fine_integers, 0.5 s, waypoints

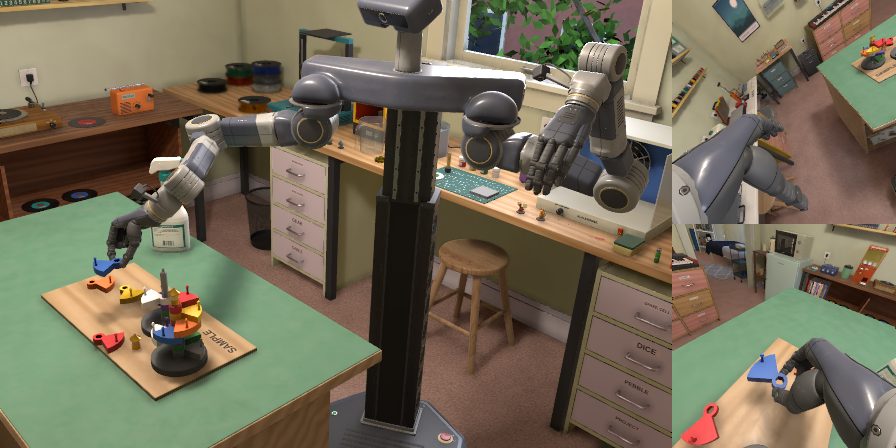R 449 -554 142, 44 -13 -89, -26 -97 1, 8, tips 15 31 124, 15 63 125, 7 45 63, -10 41 56, -22 42 51. L 372 339 437, 2 -5 -100, -92 38 -4, 96, tips 15 12 123, 21 -106 124, 4 -106 125, -13 -107 122, -28 -104 102. Base. Camera 1634 304 885, -87 -25 -42, -29 96 3
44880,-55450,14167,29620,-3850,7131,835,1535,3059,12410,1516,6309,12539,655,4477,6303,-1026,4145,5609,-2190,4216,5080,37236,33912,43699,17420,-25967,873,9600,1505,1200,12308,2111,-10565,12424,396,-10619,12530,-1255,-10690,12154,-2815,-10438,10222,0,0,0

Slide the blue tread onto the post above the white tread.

46725,-44982,18319,30562,429,7415,0,1746,5137,11716,1923,4234,11820,651,4488,6301,-1023,4339,5622,-2150,4220,5057,37231,33905,43716,17416,-25969,857,9600,1503,1196,12309,2112,-10563,12425,395,-10616,12531,-1257,-10691,12154,-2816,-10436,10223,-12,6,0
